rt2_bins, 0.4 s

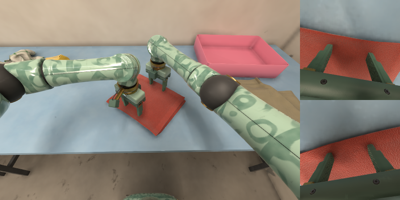R 634 -40 23, -1 -2 -100, -63 -77 2, 71. L 477 73 47, 0 0 -100, 63 77 0, 70. Base. Head 0 52. Camera 176 0 485, 62 0 -79, 0 -100 0

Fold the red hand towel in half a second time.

0 129 128 128 128 128 128 101 128 128 128 128 128 128 92 128 128 128 128 128
